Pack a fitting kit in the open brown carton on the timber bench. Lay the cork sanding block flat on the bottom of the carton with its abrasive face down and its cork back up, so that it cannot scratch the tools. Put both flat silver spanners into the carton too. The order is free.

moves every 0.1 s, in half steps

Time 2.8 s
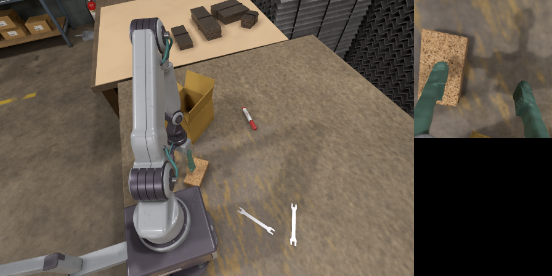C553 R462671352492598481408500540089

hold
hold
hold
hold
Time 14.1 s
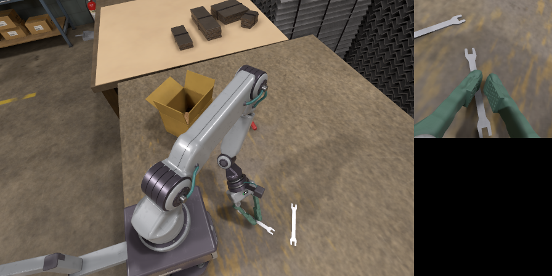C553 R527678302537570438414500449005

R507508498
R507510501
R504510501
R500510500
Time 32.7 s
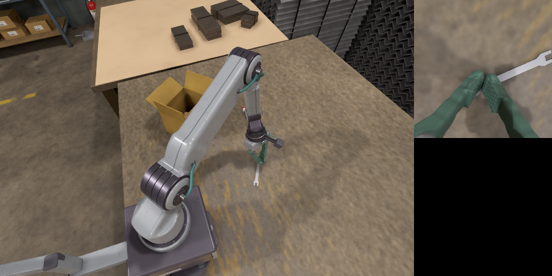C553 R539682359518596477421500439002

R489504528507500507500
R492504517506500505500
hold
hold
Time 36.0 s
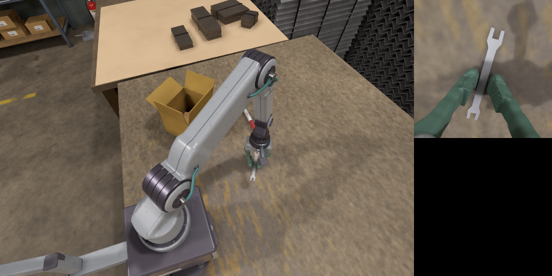C553 R533682355496599485404500526015

hold
R499510499499500501495
hold
hold
R499498499
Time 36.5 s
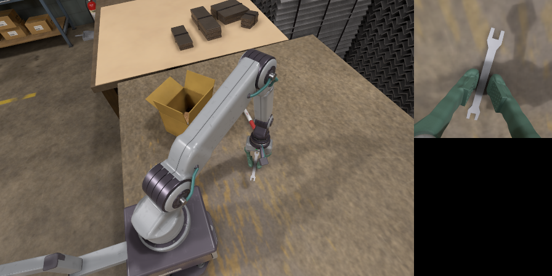C553 R533682355496599485404500526014

R497482500
R492456509501492499500
R484432521505480497500
R472412537513466498500
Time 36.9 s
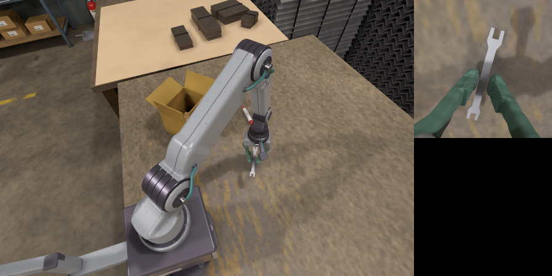C553 R531674357498599487402501519014

R459402552518454498500
R448400561520446496500
R444402565521440495500
R440406567521434492500
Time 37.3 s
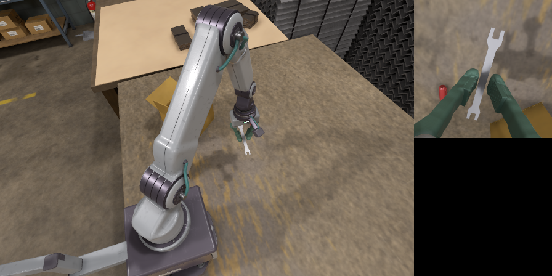C553 R521652369504600502402505480014

R436410566521430492500
R435420563515428492500
R435430560511426491500
R438444554508424491500
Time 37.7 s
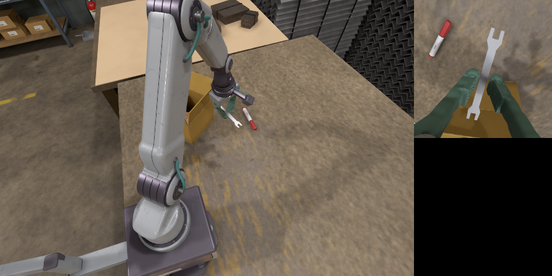C553 R506634383507598517427516433014

R440456549504424490500
R442466544501424487500
R441474541499424486500
R444482538496424486500
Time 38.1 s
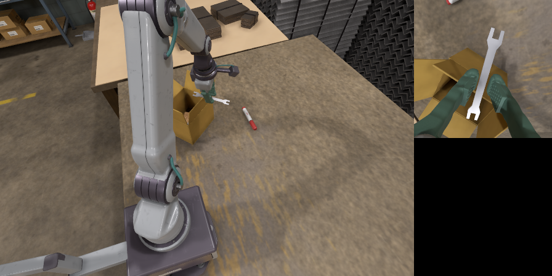C553 R493626393505598521478522405014

R444490538495424485500
R444496538494426486500
R444500536494426486500
R442506534494424486500
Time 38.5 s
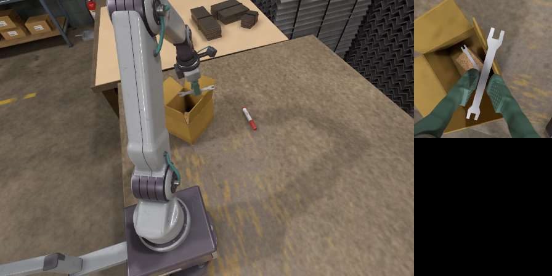C553 R481624401505598519535516408014

R441510536491424486500
R441514536491426486500
R442516534492428488500
R453514528494440489500
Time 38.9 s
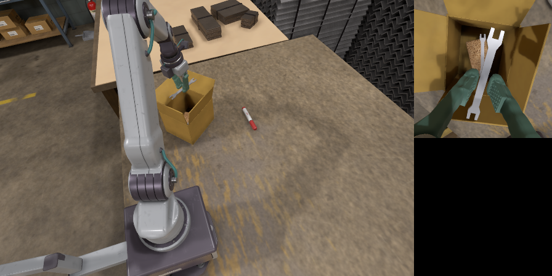C553 R467627409506599515581504441014

R466512520495456493500
R482506511497476497500
R495502503
hold
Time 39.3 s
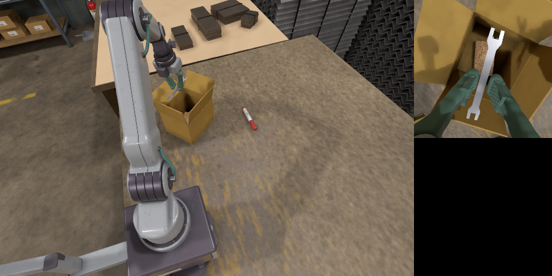C553 R463629412506599514591500459014

hold
R501522499
R503550500
R503578500
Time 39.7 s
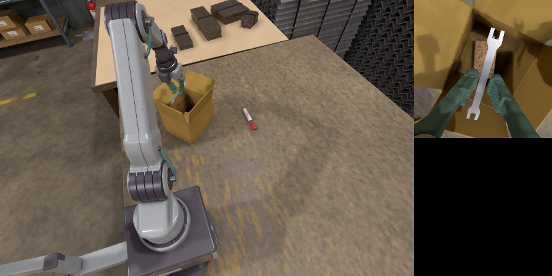C553 R463636412506599514591500459014

R503596500
R501606499
R500606500
R499600499
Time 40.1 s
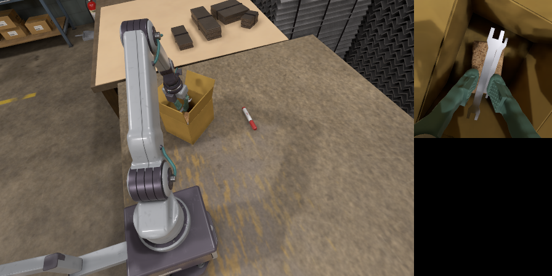C553 R463660412506599513591500459014

R499588499
R500564500
R500540500
R500522500
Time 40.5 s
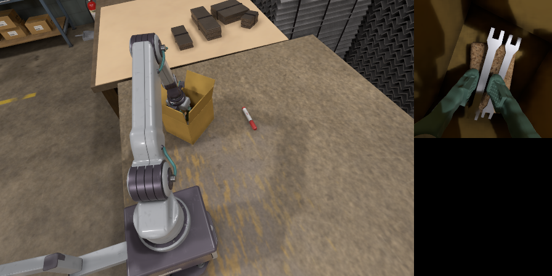C553 R463672411506599514591500459014

R500512500500500500510
R499504501500500500508
hold
R500502500
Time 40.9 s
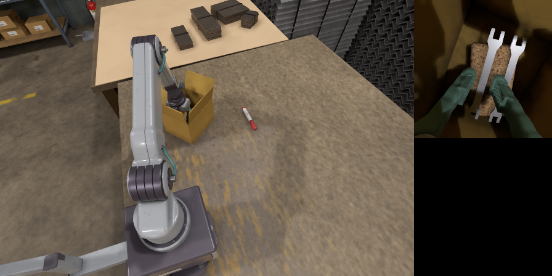C553 R463673412506599514591500459022

hold
hold
R500488500
R500470500
R500442500
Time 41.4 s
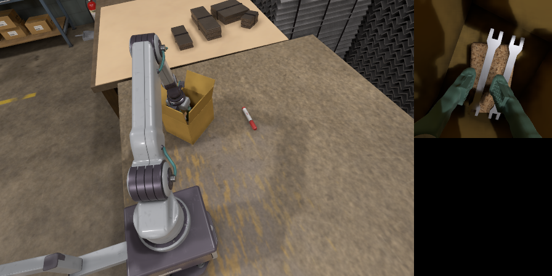C553 R463670412506599514591500459022

R500414500
R500394500503500500500
R501386499
R501384493509498502500
